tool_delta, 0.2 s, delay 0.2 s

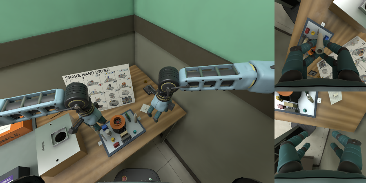R 102 471 253, 0 100 0, 72 0 70, 58, tips 18 -38 130, 19 37 131, -19 37 131, -19 -37 131. L -192 497 205, -1 100 -1, -89 0 45, 9, tips 18 12 131, 19 -13 131, -19 -8 128, -19 4 128. Base. Camera 1541, 0 78 63, 100 0 0

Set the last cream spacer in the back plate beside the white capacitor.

R500499500500500500501t500500500i500501500m500501500r500499500 L497487512500499498491t500488495i502521490m500511494r500490494 B500500500
